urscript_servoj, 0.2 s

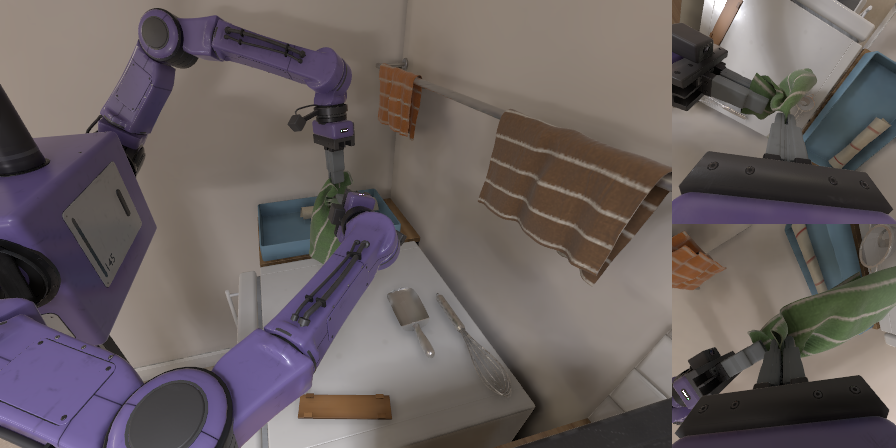R joints 81 36 96 84 -10 -52 -136, 562 37 298, -1 98 -20, -31 -20 -93, 7. L joints 145 5 28 76 11 -83 67, 561 86 335, 3 -14 -99, -31 94 -14, 3. Torso joints 815. Base. Camera 430 -536 644, 16 81 -57, 98 -22 -2
servoj([1.4197, 0.6349, 1.6701, 1.4746, -0.1799, -0.8995, -2.3697]) # right
rq_move(236) # right
servoj([2.5327, 0.0867, 0.4962, 1.3317, 0.1841, -1.4440, 1.1705]) # left
rq_move(248) # left
set_torso([0.815])
set_base([0.000, 0.000, 0.0000])

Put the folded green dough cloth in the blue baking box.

servoj([1.4393, 0.6318, 1.6868, 1.4951, -0.2467, -0.8912, -2.4680]) # right
rq_move(240) # right
servoj([2.5008, 0.1213, 0.5360, 1.3137, 0.1546, -1.4693, 1.0211]) # left
rq_move(255) # left
set_base([0.000, 0.000, 0.0002])
